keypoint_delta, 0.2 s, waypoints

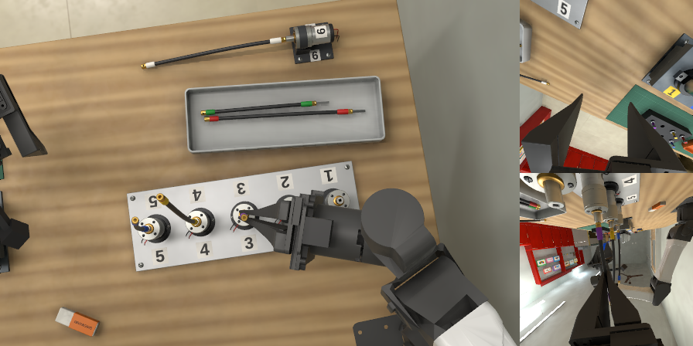R -14 663 13, -96 23 16, -14 8 -99, 5. L -319 693 83, 2 98 20, -91 10 -41, 75. Camera 1642, 0 99 10, 100 0 0

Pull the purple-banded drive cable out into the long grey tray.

R502493498501511493502509502 L500500500500500501500500501
